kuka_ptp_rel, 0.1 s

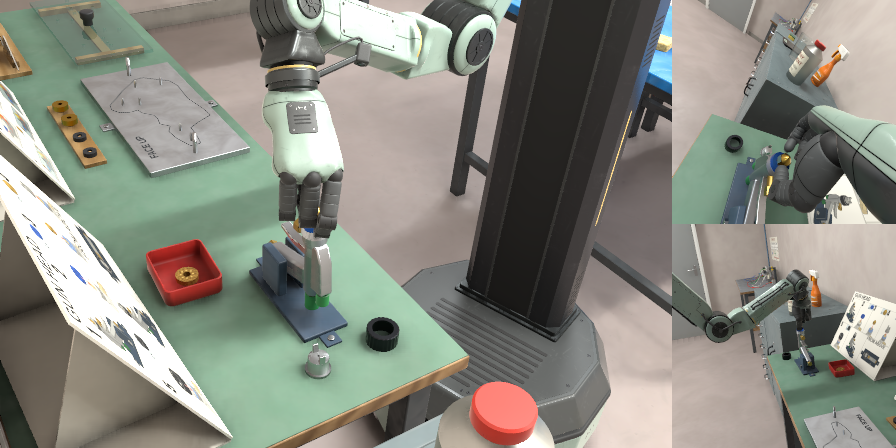R joints 10 30 85 32 -95 -53, 696 8 168, 0 -1 -100, 63 78 0, 14, tips 23 33 129, 23 80 131, 8 52 89, -13 48 80. Torso joints 684. Base. Camera 1302 503 747, -64 -48 -60, -63 77 5

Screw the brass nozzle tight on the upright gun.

PTP_REL {A1 -0.04, A2 2.99, A3 -5.33, A4 1.67, A5 -3.23, A6 -8.34}
GRIP(14.2)
